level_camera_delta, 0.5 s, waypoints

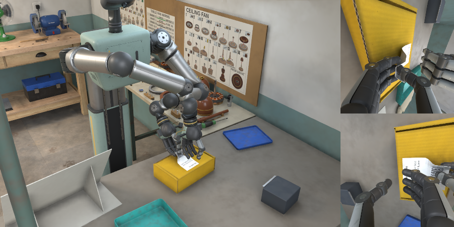R 106 888 1225, 14 98 -16, -66 21 72, 23, tips 0 -21 145, 23 20 146, 0 19 147, -23 20 146. L 32 926 1301, 43 67 -61, 40 -74 -54, 0, tips 0 6 144, 23 -2 144, 0 -7 148, -23 -2 144. Base. Camera 1834, 0 48 87, 100 0 0

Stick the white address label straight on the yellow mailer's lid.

R494535496500500500501t500500500i500500500m500500500r500500500 L500500500t500495498i500500500m500515492r500499501 B500500500
